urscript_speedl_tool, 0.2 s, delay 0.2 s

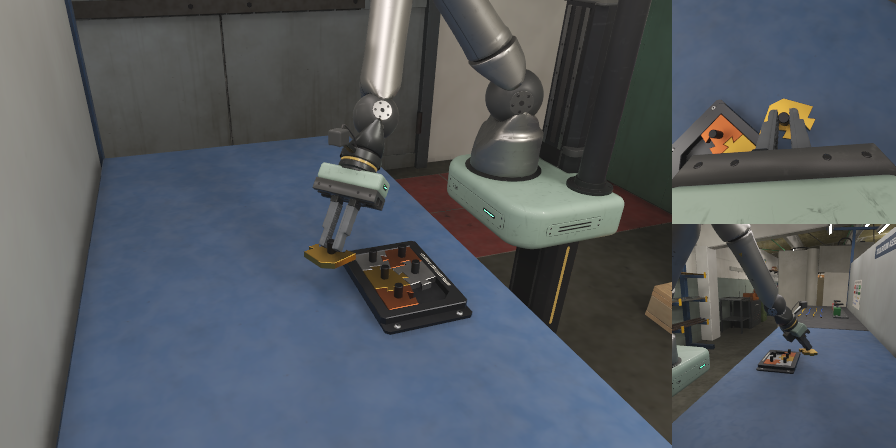R -5 431 743, -32 74 -59, -88 0 48, 13. Base. Camera 517, 0 47 88, 100 0 0

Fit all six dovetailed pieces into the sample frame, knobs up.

speedl(in_tool([-0.013, -0.098, -0.010, 0.49, -0.02, -0.55]), a=5)
rq_move(254)
set_base([0.000, 0.000, 0.00])
